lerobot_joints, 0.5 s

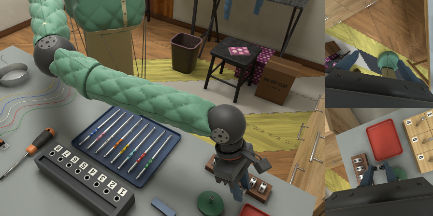R joints 80 5 -79 50 -111 66 16, 1073 124 68, 37 21 -91, 50 -86 0, 31. L joints 113 72 -97 126 -76 98 -126, 586 376 291, 0 0 -100, 0 -100 0, 110. Torso joints 603. Camera 1296 -182 669, -67 26 -70, 34 94 2
{"right_j1.pos": 80.1, "right_j2.pos": 4.7, "right_j3.pos": -79.5, "right_j4.pos": 50.3, "right_j5.pos": -110.6, "right_j6.pos": 66.2, "right_j7.pos": 15.9, "right_grip.pos": 29, "left_j1.pos": 113.4, "left_j2.pos": 72.5, "left_j3.pos": -97.4, "left_j4.pos": 125.7, "left_j5.pos": -76.0, "left_j6.pos": 97.9, "left_j7.pos": -126.2, "left_grip.pos": 100, "t1.pos": 603.4}

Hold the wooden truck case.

{"right_j1.pos": 80.8, "right_j2.pos": 4.1, "right_j3.pos": -79.5, "right_j4.pos": 50.0, "right_j5.pos": -109.5, "right_j6.pos": 69.1, "right_j7.pos": 15.4, "right_grip.pos": 20, "left_j1.pos": 113.4, "left_j2.pos": 72.5, "left_j3.pos": -97.4, "left_j4.pos": 125.7, "left_j5.pos": -76.0, "left_j6.pos": 97.9, "left_j7.pos": -126.2, "left_grip.pos": 100, "t1.pos": 603.6}
